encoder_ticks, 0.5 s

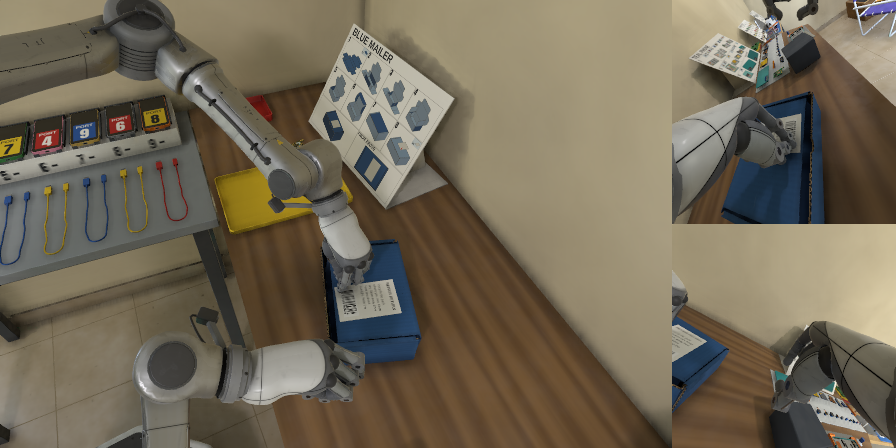R joints 12 25 -53 129 -43 -101 70, 505 -183 185, 45 -21 -87, 79 -37 50, 14, tips 16 29 123, 18 73 123, 7 47 80, -11 43 71. L joints 78 38 -97 91 105 -28 -30, 633 20 89, 0 0 -100, -9 100 0, 0, tips 20 -55 130, 28 -57 136, 5 -40 127, -11 -47 60. Torso joints 786. Base. Camera 372 -407 795, 34 59 -74, 86 -50 -1
2190,2329,1443,3512,1560,895,2845,14,16,29,123,18,73,123,7,47,80,-11,43,71,2939,2482,943,3079,3240,1727,1702,0,20,-55,130,28,-57,136,5,-40,127,-11,-47,60,786,0,0,2048

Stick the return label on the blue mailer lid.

2188,2330,1443,3510,1560,897,2847,14,16,29,122,18,72,123,7,47,79,-11,43,70,2937,2461,976,3031,3263,1685,1673,0,22,-78,116,20,-37,127,5,-39,126,-11,-46,61,788,0,0,2048
